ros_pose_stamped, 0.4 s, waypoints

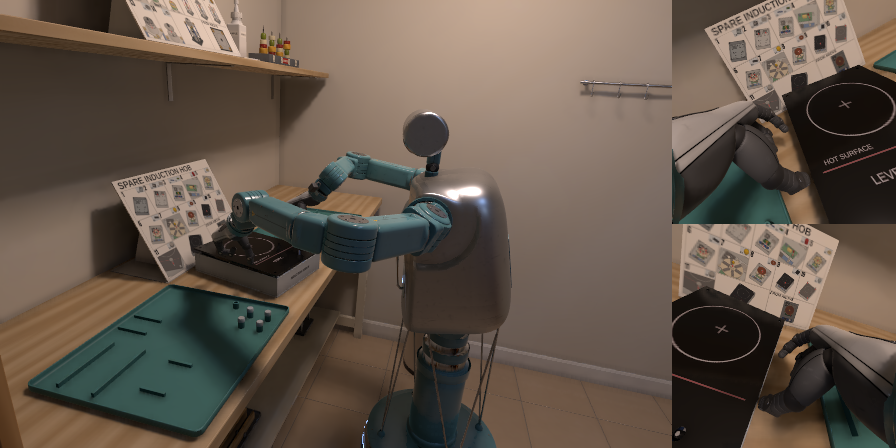R 524 65 96, 8 33 -94, 94 -34 -4, 39, tips 16 5 124, 25 84 125, 5 34 76. L 570 318 94, -4 -34 -94, -100 5 2, 42, tips 17 -4 123, 24 -88 124, 6 -35 76. Base. Camera 57 1163 529, 26 -91 -32, -95 -30 6
right_pose: {position: {x: 0.5238, y: 0.0651, z: 0.0955}, orientation: {x: -0.808, y: -0.564, z: -0.128, w: 0.113}}
right_gripper: {position: 0.0393}
right_thumb: {thumb_x: 0.0164, thumb_y: 0.0048, thumb_z: 0.1241}
right_index: {index_x: 0.0245, index_y: 0.0844, index_z: 0.1250}
right_middle: {middle_x: 0.0055, middle_y: 0.0339, middle_z: 0.0759}
left_pose: {position: {x: 0.5702, y: 0.3185, z: 0.0939}, orientation: {x: 0.680, y: -0.712, z: 0.114, w: 0.134}}
left_gripper: {position: 0.0423}
left_thumb: {thumb_x: 0.0170, thumb_y: -0.0041, thumb_z: 0.1233}
left_index: {index_x: 0.0239, index_y: -0.0882, index_z: 0.1242}
left_middle: {middle_x: 0.0055, middle_y: -0.0346, middle_z: 0.0764}
base: {forward: 0.0000, left: 0.0000, turn_left: 0.000}

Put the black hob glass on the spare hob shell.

right_pose: {position: {x: 0.5237, y: 0.0653, z: 0.1024}, orientation: {x: -0.805, y: -0.568, z: -0.126, w: 0.114}}
right_gripper: {position: 0.0398}
right_thumb: {thumb_x: 0.0154, thumb_y: 0.0049, thumb_z: 0.1241}
right_index: {index_x: 0.0245, index_y: 0.0842, index_z: 0.1250}
right_middle: {middle_x: 0.0054, middle_y: 0.0341, middle_z: 0.0764}
left_pose: {position: {x: 0.5702, y: 0.3185, z: 0.1009}, orientation: {x: 0.678, y: -0.713, z: 0.115, w: 0.136}}
left_gripper: {position: 0.0422}
left_thumb: {thumb_x: 0.0164, thumb_y: -0.0037, thumb_z: 0.1232}
left_index: {index_x: 0.0231, index_y: -0.0887, index_z: 0.1244}
left_middle: {middle_x: 0.0055, middle_y: -0.0340, middle_z: 0.0768}
base: {forward: 0.0001, left: 0.0000, turn_left: 0.000}
